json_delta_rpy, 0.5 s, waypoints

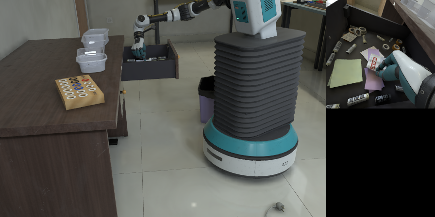R 445 -496 606, -16 21 -97, 74 67 2, 0, tips 16 39 125, 20 49 125, 6 45 63, -10 42 56, -22 42 51. Base. Camera 1290 1174 1141, -45 -78 -42, -86 51 -3

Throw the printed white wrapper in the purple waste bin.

{"arm": {"position": {"x": 0.1, "y": 0.2, "z": -0.3}, "thumb": {"thumb_x": -0.5, "thumb_y": 8.5, "thumb_z": -3.0}, "index": {"index_x": -2.4, "index_y": -8.2, "index_z": -3.4}, "middle": {"middle_x": 0.0, "middle_y": 0.0, "middle_z": 2.0}, "ring": {"ring_x": 0.0, "ring_y": 0.4, "ring_z": 0.9}, "little": {"little_x": 0.0, "little_y": -0.5, "little_z": 1.4}}}
